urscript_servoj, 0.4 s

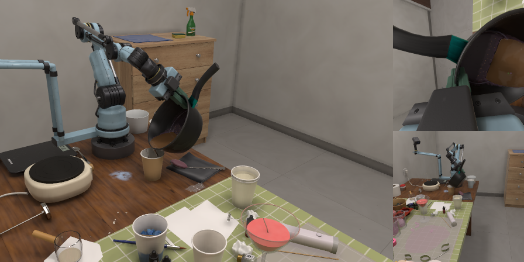R joints 2 -37 96 44 77 -11, 249 136 232, 25 67 -70, 16 -74 -66, 7. Camera 1024 -524 578, -67 62 -40, 66 75 5
servoj([0.0405, -0.6527, 1.6826, 0.7755, 1.3495, -0.1946])
rq_move(235)

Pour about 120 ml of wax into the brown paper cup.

servoj([0.0670, -0.6654, 1.6808, 0.8041, 1.3591, -0.2240])
rq_move(255)
